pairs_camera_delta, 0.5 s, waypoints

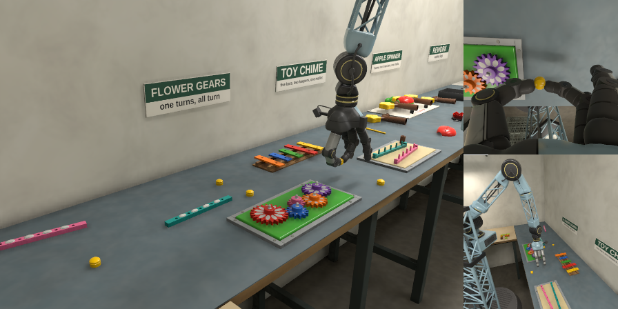R 322 24 1146, 2 93 38, 73 -27 63, 15, tips 0 -22 157, 30 101 174, 0 16 160, -30 101 172. Base. Camera 478, 0 -94 -33

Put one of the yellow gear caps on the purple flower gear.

position x=-31 y=+0 z=-28 rotation rx=+0.6 ry=-20.0 rz=-6.5 grip=-15 thumb thumb_x=+0 thumb_y=+14 thumb_z=-7 index index_x=+0 index_y=-6 index_z=+2 middle middle_x=+0 middle_y=-22 middle_z=-13 ring ring_x=+0 ring_y=-7 ring_z=+4 | base forward=+0 left=+0 turn_left=+0.0
